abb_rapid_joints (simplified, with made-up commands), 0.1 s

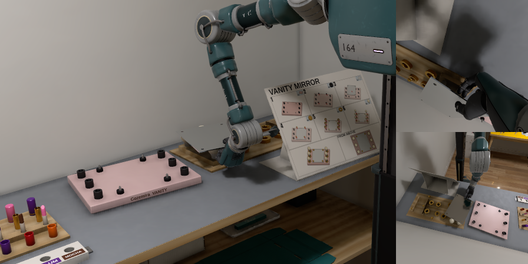R joints 39 76 -122 108 22 -83 4, 70 -538 85, -25 -97 0, 0 0 -100, 16, tips 15 33 123, 23 65 125, 6 63 125, -10 40 65, -21 39 59. Torso joints 859. Base. Camera 1014 718 677, -53 -79 -32, -82 57 -7
MoveAbsJ [39.2,76.3,-122.3,108.5,22.1,-83.3,4.3], v10, fine, tool0;
g_MoveTo 16.5;
Set_thumb [15.5,32.6,123.2];
Set_index [23.2,64.8,124.9];
Set_middle [6.4,63.4,124.8];
Set_ring [-10.1,40.2,65.2];
Set_little [-21.4,38.8,58.9];
Set_torso [858.6];
Set_base [0.0,0.0,0.0];

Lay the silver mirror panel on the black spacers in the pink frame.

MoveAbsJ [39.2,76.9,-122.4,108.3,21.8,-82.5,4.0], v50, fine, tool0;
g_MoveTo 9.3;
Set_thumb [15.6,37.5,122.1];
Set_index [23.6,62.3,124.8];
Set_middle [6.5,61.8,124.2];
Set_ring [-10.0,40.3,62.1];
Set_little [-20.9,39.4,56.2];
Set_base [0.1,0.0,0.0];
